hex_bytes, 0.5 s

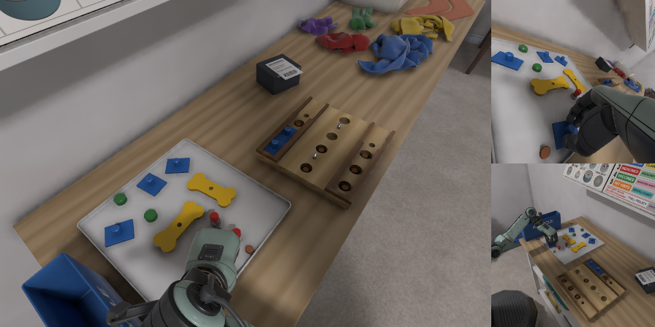R -80 537 161, 0 100 0, 10 0 99, 24, tips 19 35 149, 30 78 150, 9 78 150, -13 49 80. Base. Camera 573, -2 78 63, 100 3 0

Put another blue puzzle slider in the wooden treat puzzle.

800800800800800800EFC80088080680178F801800790801800800800800800800
